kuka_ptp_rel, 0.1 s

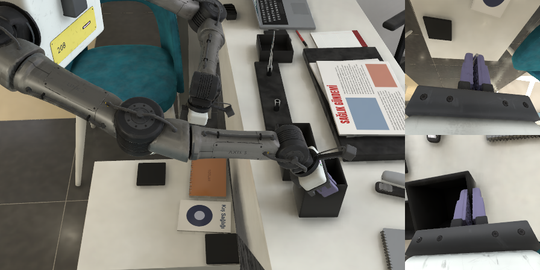R joints 73 8 -74 34 66 -44 5, 806 -110 861, 59 23 -78, 36 -93 0, 6. L joints 54 32 -85 108 69 -77 97, 389 63 747, -16 -19 -97, 40 -91 12, 4. Torso joints 292. Base. Camera 782 -916 1707, -25 70 -67, 94 35 1

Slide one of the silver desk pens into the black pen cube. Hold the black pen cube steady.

R: GRIP(0.0)
L: PTP_REL {A1 2.56, A2 0.15, A3 0.10, A4 2.33, A5 -0.31, A6 -1.17, A7 1.77}
L: GRIP(0.0)
